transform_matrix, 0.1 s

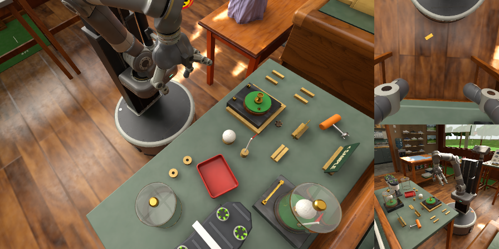R 446 -99 980, -6 1 -100, 10 100 0, 70, tips 0 -48 176, 30 124 157, 0 45 178, -30 124 157. Base. Camera 806 -381 1501, -37 31 -88, 74 66 -8
matrix: -0.994 0.099 -0.056 0.446 0.098 0.995 0.007 -0.099 0.056 0.001 -0.998 0.980; gripper: 0.070; thumb: 0.000 -0.048 0.176; index: 0.030 0.124 0.157; middle: 0.000 0.045 0.178; ring: -0.030 0.124 0.157
base: 0.000 0.000 0.000

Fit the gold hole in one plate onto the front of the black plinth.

matrix: -0.994 0.099 -0.053 0.445 0.099 0.995 0.007 -0.099 0.053 0.002 -0.999 0.980; middle: 0.000 0.046 0.178
base: -0.042 0.000 0.000
